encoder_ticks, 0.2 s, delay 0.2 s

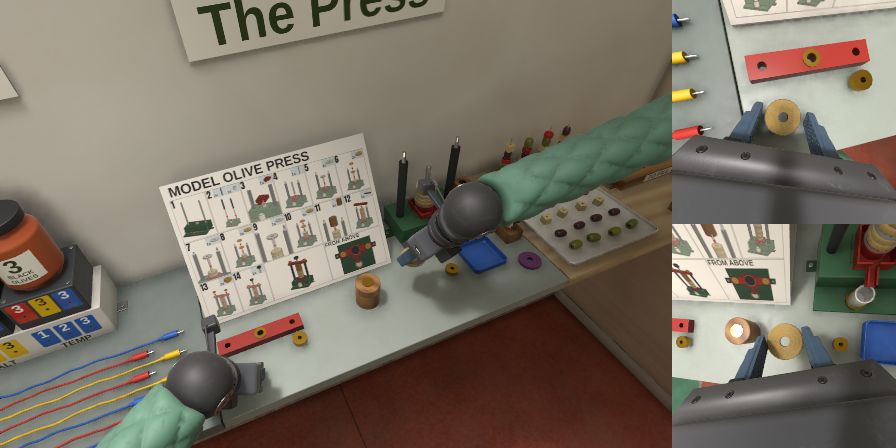R joints 121 34 -115 123 -102 61 77, 705 -21 114, 48 14 -87, 28 -96 0, 49. L joints 113 78 -117 131 74 -58 -146, 649 361 17, 47 -20 -86, -39 -92 0, 58. Torso joints 562. Base. Camera 238 300 725, 69 -24 -69, -38 -92 -6
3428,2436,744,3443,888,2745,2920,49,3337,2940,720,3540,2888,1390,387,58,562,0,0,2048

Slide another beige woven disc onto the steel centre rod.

3471,2501,747,3367,975,2782,2808,41,3338,2940,720,3539,2890,1389,386,58,562,0,0,2048
